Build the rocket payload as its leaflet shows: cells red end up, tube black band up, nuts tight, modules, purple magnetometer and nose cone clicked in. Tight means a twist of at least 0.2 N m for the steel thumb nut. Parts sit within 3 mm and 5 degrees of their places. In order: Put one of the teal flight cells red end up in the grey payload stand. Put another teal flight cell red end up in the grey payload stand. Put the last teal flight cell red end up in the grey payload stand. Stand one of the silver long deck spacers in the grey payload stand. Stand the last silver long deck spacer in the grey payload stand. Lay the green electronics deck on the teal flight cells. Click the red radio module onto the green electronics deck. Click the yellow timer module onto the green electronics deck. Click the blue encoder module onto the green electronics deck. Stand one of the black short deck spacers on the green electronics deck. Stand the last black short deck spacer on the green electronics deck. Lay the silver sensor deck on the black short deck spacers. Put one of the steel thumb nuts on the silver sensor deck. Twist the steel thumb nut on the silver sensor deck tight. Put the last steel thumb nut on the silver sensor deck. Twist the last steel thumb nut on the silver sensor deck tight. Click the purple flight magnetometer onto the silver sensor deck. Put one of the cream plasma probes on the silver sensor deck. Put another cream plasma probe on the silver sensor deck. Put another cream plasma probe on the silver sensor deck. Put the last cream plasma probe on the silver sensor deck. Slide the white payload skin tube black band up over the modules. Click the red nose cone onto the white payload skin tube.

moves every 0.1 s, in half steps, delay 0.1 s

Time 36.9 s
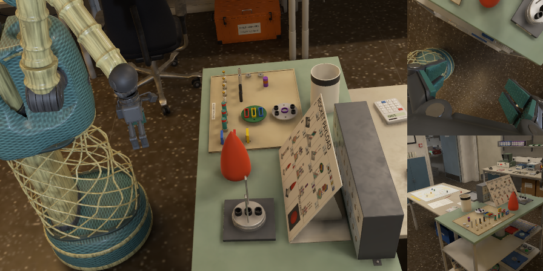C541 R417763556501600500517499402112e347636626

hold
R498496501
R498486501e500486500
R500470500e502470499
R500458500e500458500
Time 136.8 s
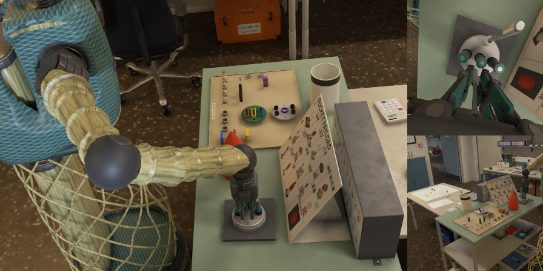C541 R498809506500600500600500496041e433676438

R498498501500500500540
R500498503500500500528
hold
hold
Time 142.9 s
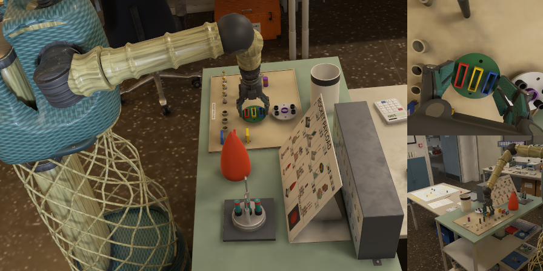C541 R510825649500600500600500499090e500683563

hold
R500498500500500500460
R500500500500500500460
R500500500500500500460
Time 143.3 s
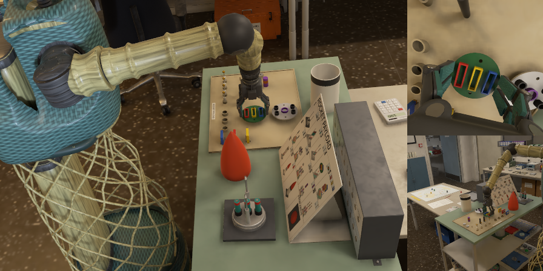C541 R510825649500600500600500499075e500683563

R500500500500500500460
R500500500500500500490
R500500500500500500490
R500500500500500500490
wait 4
R498486501
R500468500
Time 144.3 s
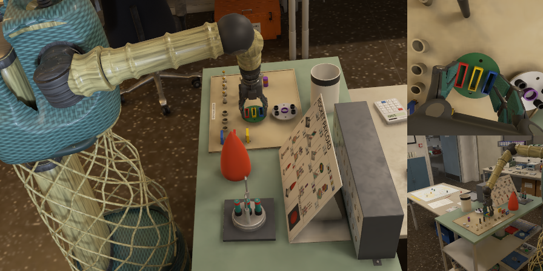C541 R510825648500600500600500499075e500682562

R499440496e496458475
R497418487e493444462
R499404473e489430450
R496406457e486430437
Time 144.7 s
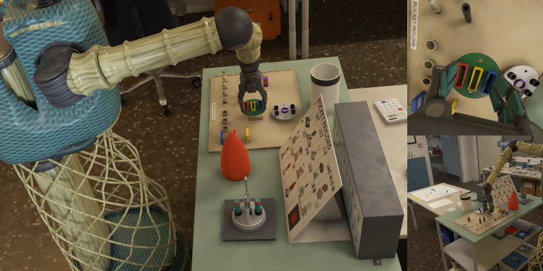C541 R510810646501600500600499499075e499671555

R494412441500502503500e483432427
R491420428e480438416
R491430418e476444412
R492438412e474452409
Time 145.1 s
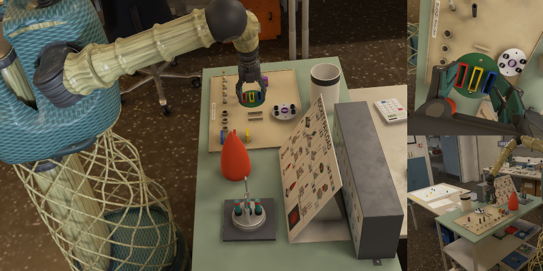C541 R509792633500600501600500498075e494657538

R492446407e470458404
R491452402e466464402
R491460398498502501500e462470400
R491464398e459474400
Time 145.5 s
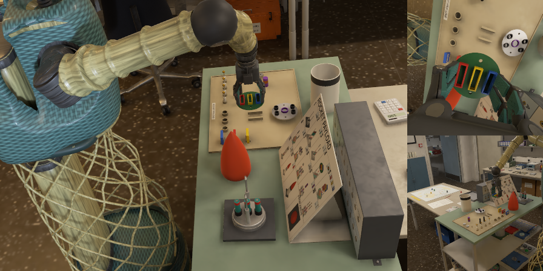C541 R507781613500600501600500498075e487648517

R491470398e456480400
R491474395e452486400
R490478393e448492399
R490480393e443496399
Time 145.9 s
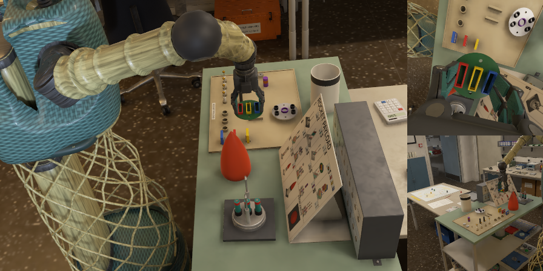C541 R505775591500600501600500498075e476645494

R490486393e439500400
R491488392498502501500e436506403
R490492391e433512403
R490494391e428518406
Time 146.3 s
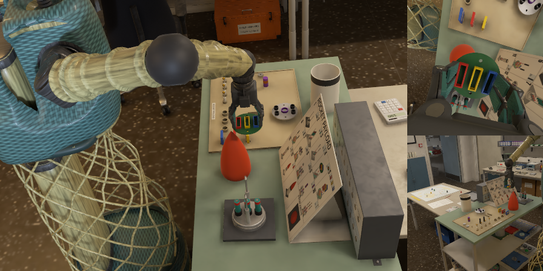C541 R504771568500600501600500497075e462647473

R488500392e425524409
R490502393e423530413
R491506392e423532418
R490512393e421542420
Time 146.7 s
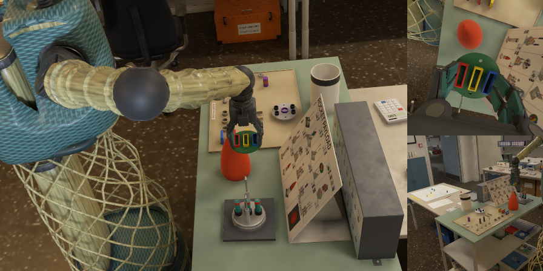C541 R501771544500600501600500497075e445653453

R490518393e420550425
R491526398497502500500e424556433
R493534417
R494538438
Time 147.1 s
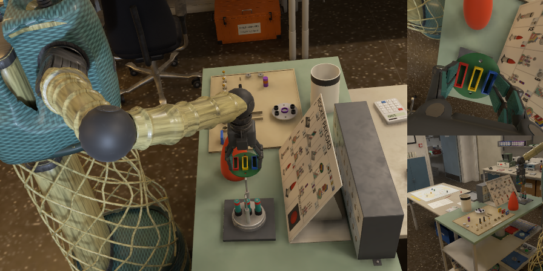C541 R499776522500600501600500496075e429665439

R497536467
R498526488
R499516498
R498508501500500500500
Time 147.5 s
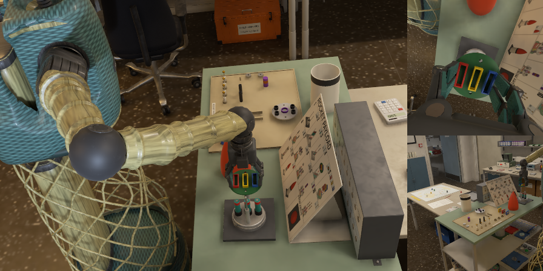C541 R499783516500600500600500496075e428667438

hold
R500500500
hold
hold
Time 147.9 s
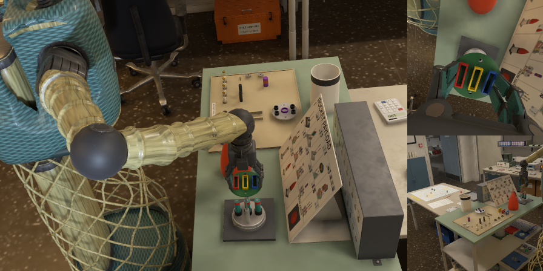C541 R499783515500600500600500496075e428668438

hold
hold
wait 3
R498500501
R497502502500502500500
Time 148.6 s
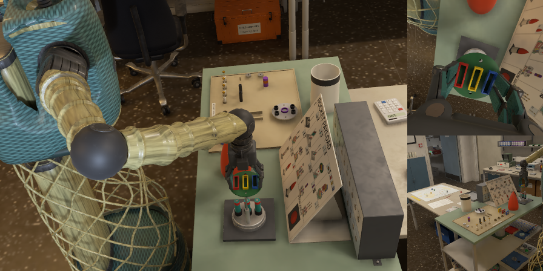C541 R499783516500600500600500496075e428668438

R497504502
R498506501
R498508501
R498508501
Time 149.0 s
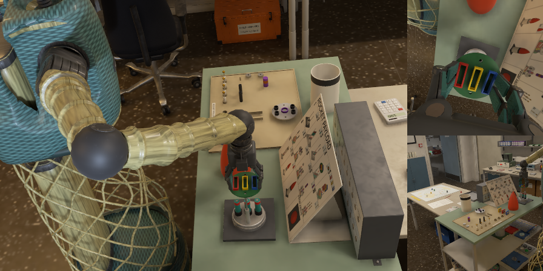C541 R499785516500600500600500495075e429668438

R500508500
R500508500e502508499
R500506503
hold
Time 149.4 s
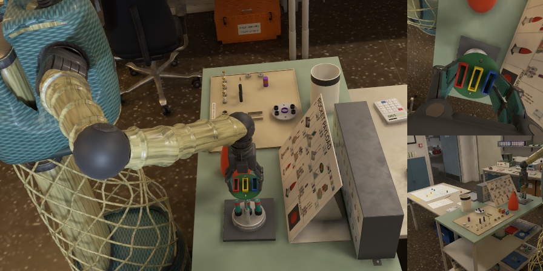C541 R499787516500600500600500495075e429669438

hold
hold
R500510500
R500522500
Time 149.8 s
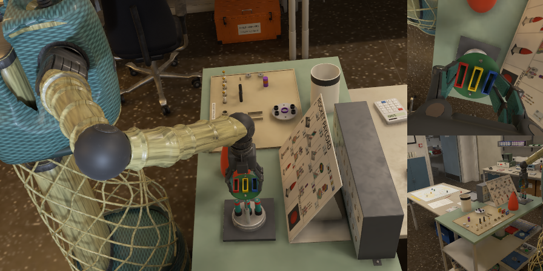C541 R499788516500600500600500495075e430669438

R500540500
R498552501
R498552501e527514512
R500544500e522516508
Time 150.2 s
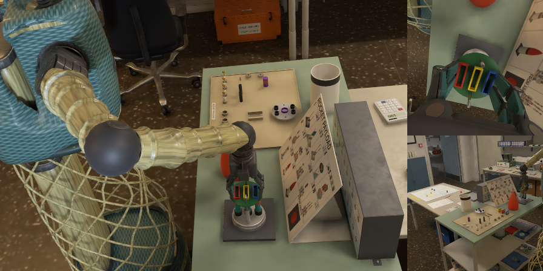C541 R499798516500600500600500495075e436670441

R500530500e515510506
R498518501
R498508501
R500504500
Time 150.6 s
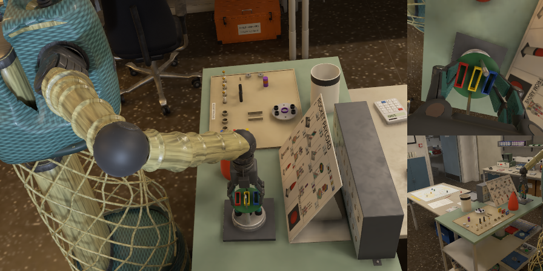C541 R499803516500600500600500495075e438671442

hold
hold
R500502500500500500510
R500500500
hold
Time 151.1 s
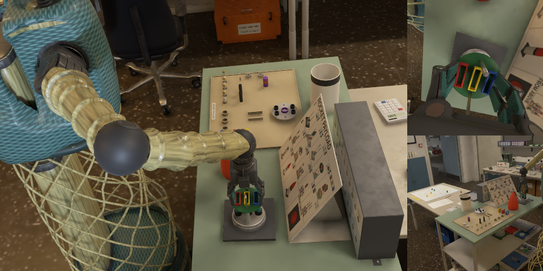C541 R499803515500600499600500495085e438671442

hold
hold
hold
hold
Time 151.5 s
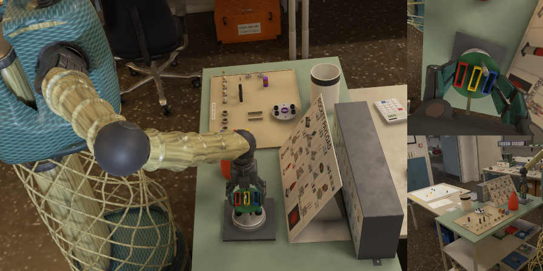C541 R499803516500600500600500495085e438671442

R500490503
R500482503
R498478501
R498480501
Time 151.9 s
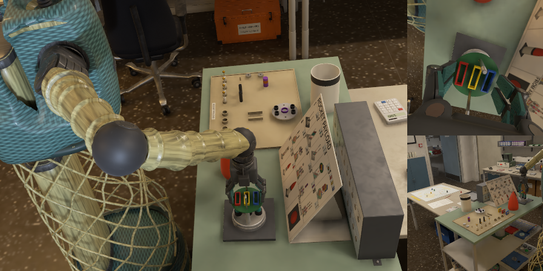C541 R499800516500600500600500495085e437670442

R500488500
hold
hold
hold
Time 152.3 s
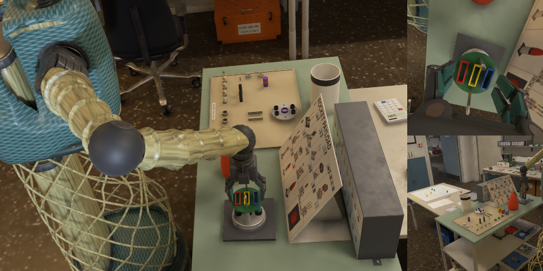C541 R499798516500600500600500495085e436670441

R498484501500500500460
R500464503500500500460e477500487
R500438503500500500460
R498420504500500500466
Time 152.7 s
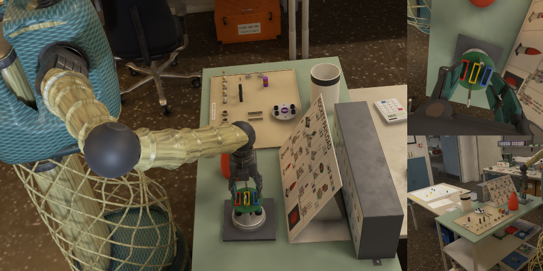C541 R499791516500600500600500495041e431669439

R497418510e467484488
R497430522e485482497
R497440554e518462519
R495446581e546442542
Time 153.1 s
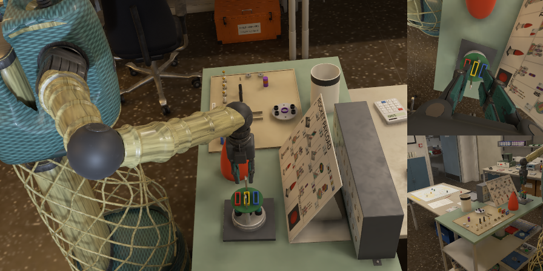C541 R498775521501600500600499495028e428664439

R493454600e562434558
R492462609500498500500e568440566
R490470610e570446572
R490476610e572450578
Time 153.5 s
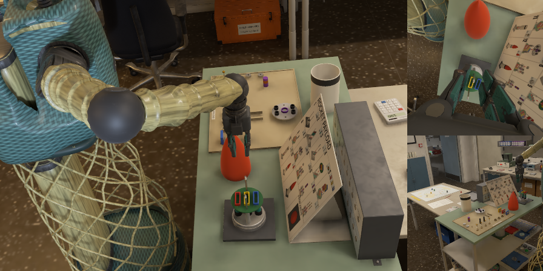C541 R496767543501600499600499496028e443651453

R492484609501498502500e573456583
R491490611e572462588
R491498614e572470594
R491504614e570476598
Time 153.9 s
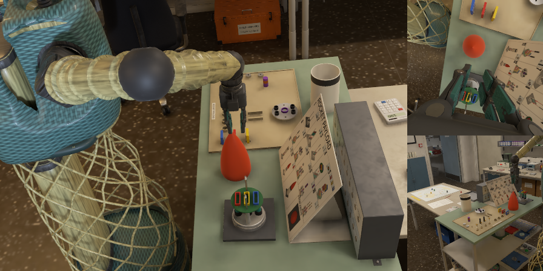C541 R495765567500600499600500497028e459642473

R491512611e569486601
R491520611503498500500e568492605
R492530609e564502607
R492538606e562512607
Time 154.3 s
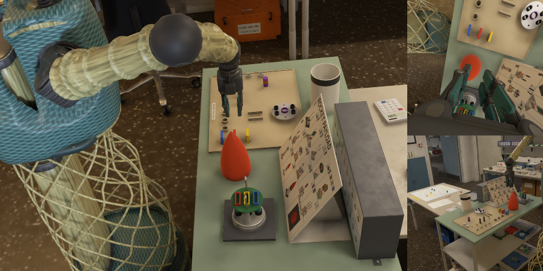C541 R493769591500600499600500498028e474640496

R491552599502500499500e560522605
R492564590e558532605
R494576579502498499500e553544599
R496586569e548554590
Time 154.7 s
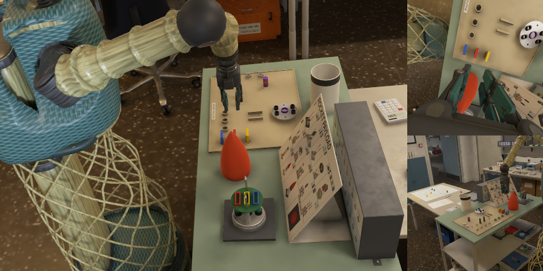C541 R491782610500600499600500498028e486646519

R497598554e545564579
R495602539e539568569
R497594525e531566552
R500578513
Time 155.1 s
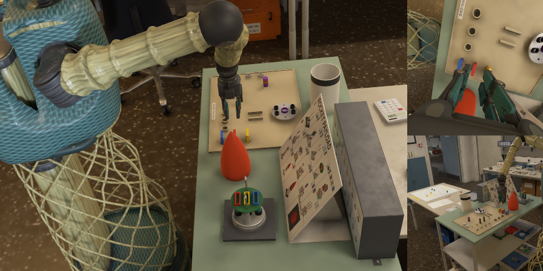C541 R490803620500600499600500499028e495660535

R501554504
R498532501
R500518500
R500510500
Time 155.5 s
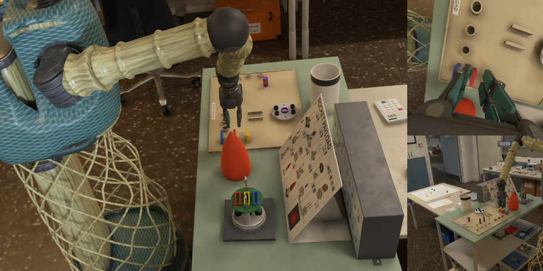C541 R490811620500600500600500499028e497665539

hold
hold
hold
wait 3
R501506489
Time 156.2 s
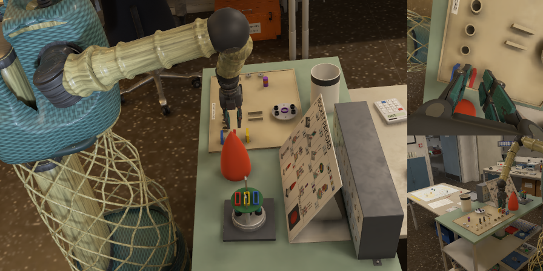C541 R490812620500600500600500499028e497666539

R500516477e501510479
R499530473e504522482
R498540478e507528492
R500536490
